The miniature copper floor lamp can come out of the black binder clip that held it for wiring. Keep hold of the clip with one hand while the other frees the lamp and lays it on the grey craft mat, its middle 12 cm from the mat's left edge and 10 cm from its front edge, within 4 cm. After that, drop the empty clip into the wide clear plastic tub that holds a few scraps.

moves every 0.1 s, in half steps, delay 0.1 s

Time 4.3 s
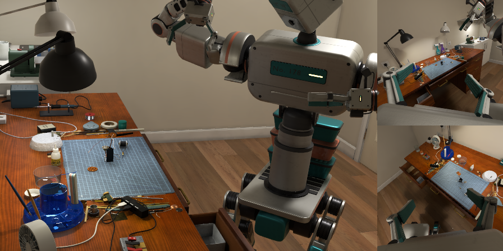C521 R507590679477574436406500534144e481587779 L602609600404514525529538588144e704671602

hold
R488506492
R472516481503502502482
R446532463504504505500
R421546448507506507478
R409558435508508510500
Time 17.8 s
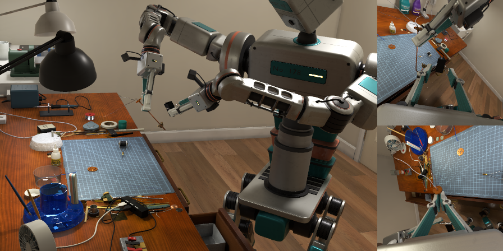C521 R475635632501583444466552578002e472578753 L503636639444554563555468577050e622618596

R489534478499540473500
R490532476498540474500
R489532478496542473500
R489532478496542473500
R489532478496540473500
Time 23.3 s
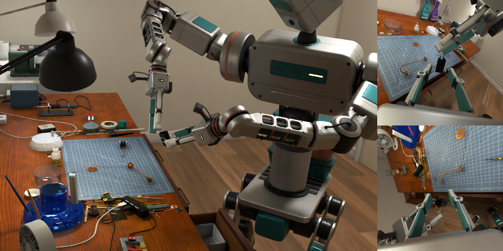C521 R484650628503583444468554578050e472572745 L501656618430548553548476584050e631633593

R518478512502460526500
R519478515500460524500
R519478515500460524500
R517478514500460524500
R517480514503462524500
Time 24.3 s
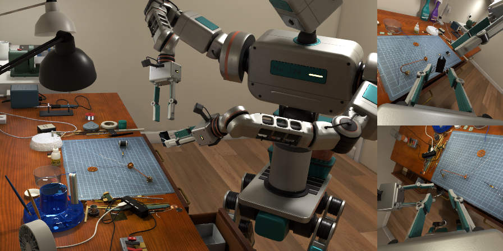C521 R490641633504585447420534549050e475568749 L501656618430548553548476585050e631633593

hold
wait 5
R501514491502498501500
R501530481502496501497
R500546471502496501500
R501552467502496501496
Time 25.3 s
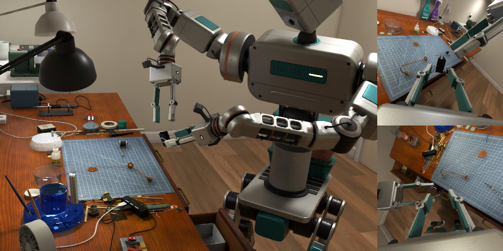C521 R491643632504585448418533548050e475567746 L501656618430548553547476585050e631633593

R502550470
R503542475
R501526484
hold
hold
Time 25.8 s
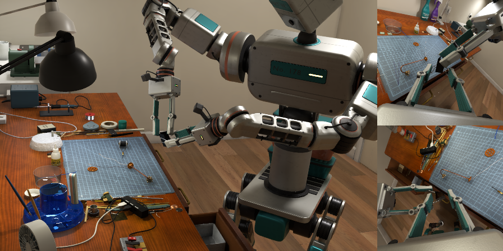C521 R491653626504586449417532547046e474566737 L501656618430548553547476585050e631633593

R500500500500500500460
R499502502500500500460
R499502502500500500460
R500500500500500500460
R500498500500500500473
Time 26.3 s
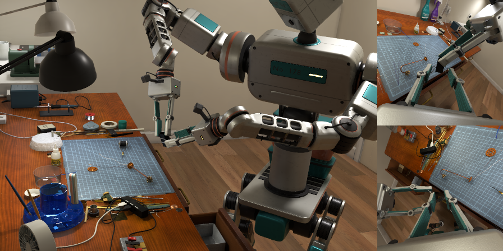C521 R491653626504586449417532546026e474567736 L501656618430548553548476584050e631633593

hold
hold
R500500500
hold
hold
L500500500500498500510
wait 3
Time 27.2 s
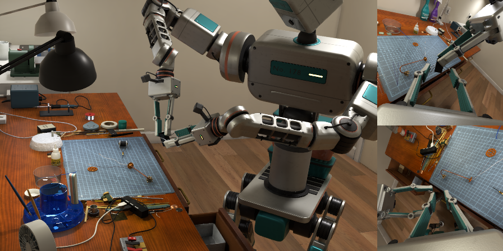C521 R491653625504586449418532547025e474567736 L501656619430548553547475585061e631633593

L499500497499500502514
L499500497
hold
hold
R491494503 L509496494500500500508
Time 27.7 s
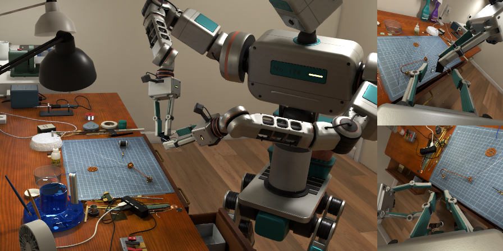C521 R491653626504586449417532546025e474567737 L501656618430547553548476585075e631633593

R474484509 L523486484
R447476510499504502500e495520533 L539474471500500500510
R421474502498508503500 L549464463
R397484488495516507500 L553464461501500498507
R381494469494522508500 L549466463
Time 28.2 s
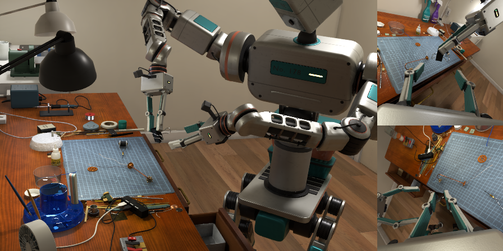C521 R482650627502585448418532548025e473569741 L508652613429548553547476585097e636632589

R371504455494528513500 L538474470
R367508450493530514500 L521484483500502500500
R366508447491532516500
R364508448490532515500
R365508446490532515500
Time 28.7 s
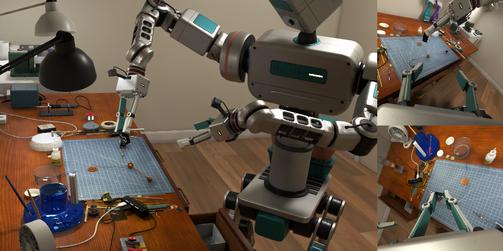C521 R455651618485583446427528562025e472569734 L514648609430548553547476585100e642630585

R364508448491532513500
R366508447491532513500
R366508447490532515500
R366508447491532516500
R366508447491532516500
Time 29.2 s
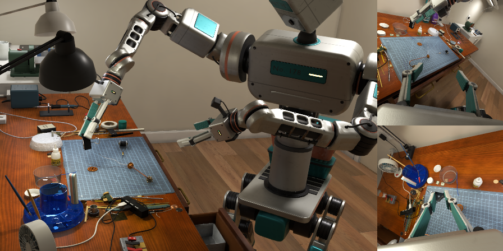C521 R427653607466577446440526576025e472570718 L514648609430548553547476585100e642630585

R380506452491528513500
R402506459492524512500
R432504472494516508500
hold
R486500493498504503500
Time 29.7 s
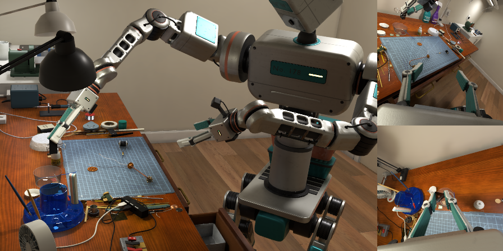C521 R405654599452572450452526584025e473576702 L514648609430548553547476585100e642630585

hold
hold
hold
hold
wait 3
R495520497
